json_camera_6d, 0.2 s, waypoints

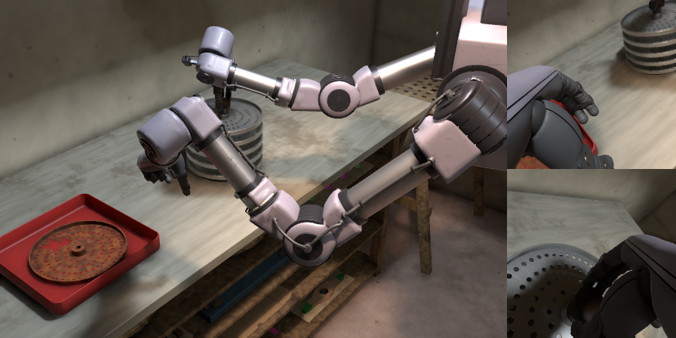R -85 -184 1573, 1 86 52, 16 -51 85, 39, tips 15 19 124, 23 73 126, 5 73 126, -12 43 56, -28 40 51. L -158 28 1207, 24 72 66, 56 45 -70, 49, tips 15 -15 124, 23 -79 125, 5 -78 125, -11 -40 66, -27 -37 59. Base. Camera 866, -1 -85 -52
{"right": {"position": [-0.085, -0.184, 1.573], "rotation": [-0.988, -0.077, 0.137, 0.157, -0.510, 0.846], "gripper": 0.039, "thumb": [0.015, 0.019, 0.124], "index": [0.023, 0.073, 0.126], "middle": [0.005, 0.073, 0.126], "ring": [-0.012, 0.043, 0.056], "little": [-0.028, 0.040, 0.051]}, "left": {"position": [-0.158, 0.028, 1.207], "rotation": [0.795, -0.531, 0.292, 0.557, 0.452, -0.696], "gripper": 0.049, "thumb": [0.015, -0.015, 0.124], "index": [0.023, -0.079, 0.125], "middle": [0.005, -0.078, 0.125], "ring": [-0.011, -0.040, 0.066], "little": [-0.027, -0.037, 0.059]}, "base": [0.000, 0.000, 0.000]}

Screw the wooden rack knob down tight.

{"right": {"position": [-0.085, -0.184, 1.573], "rotation": [-0.736, 0.357, -0.576, -0.677, -0.382, 0.629], "gripper": 0.050, "thumb": [0.015, 0.014, 0.124], "index": [0.024, 0.080, 0.125], "middle": [0.005, 0.080, 0.125], "ring": [-0.012, 0.040, 0.064], "little": [-0.027, 0.038, 0.058]}, "left": {"position": [-0.158, 0.028, 1.207], "rotation": [0.789, -0.533, 0.305, 0.569, 0.448, -0.689], "gripper": 0.049, "thumb": [0.015, -0.015, 0.124], "index": [0.023, -0.079, 0.126], "middle": [0.005, -0.078, 0.125], "ring": [-0.011, -0.040, 0.066], "little": [-0.027, -0.038, 0.059]}, "base": [0.000, 0.000, 0.000]}
